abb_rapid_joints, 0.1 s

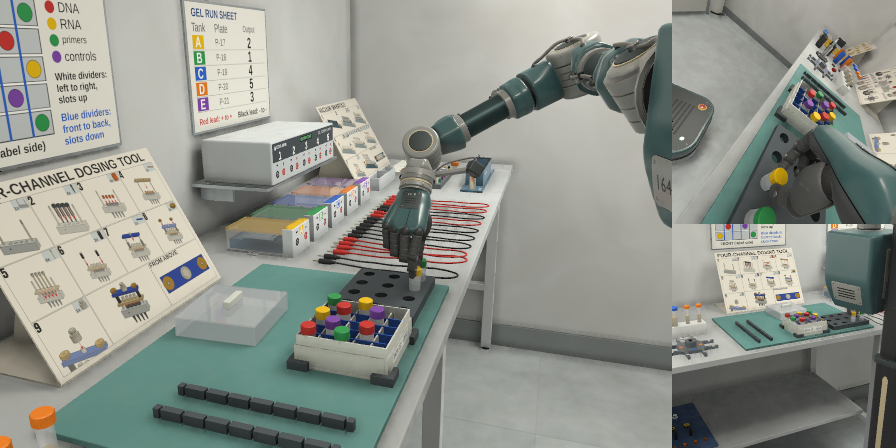R joints 53 97 -80 106 129 -52 -86, 345 -375 68, 0 0 -100, 30 96 0, 7, tips 15 31 124, 16 64 125, 6 44 72, -10 40 64, -21 39 58. Torso joints 695. Camera 420 603 439, 6 -96 -28, -100 -6 -2
MoveAbsJ [53.1,97.2,-80.2,106.2,128.7,-52.3,-86.1], vmax, fine, tool0;
g_MoveTo 7.2;
Set_thumb [15.1,31.4,124.2];
Set_index [15.5,63.7,124.9];
Set_middle [6.2,43.6,72.0];
Set_ring [-9.7,40.2,63.8];
Set_little [-20.9,39.2,57.7];
Set_torso [694.9];

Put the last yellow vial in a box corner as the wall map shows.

MoveAbsJ [53.8,98.3,-78.9,107.2,128.5,-53.7,-84.8], vmax, fine, tool0;
g_MoveTo 0.0;
Set_thumb [16.4,42.3,120.8];
Set_index [16.5,52.7,121.9];
Set_middle [6.2,43.6,69.0];
Set_ring [-9.7,40.2,60.8];
Set_little [-20.4,39.9,55.8];
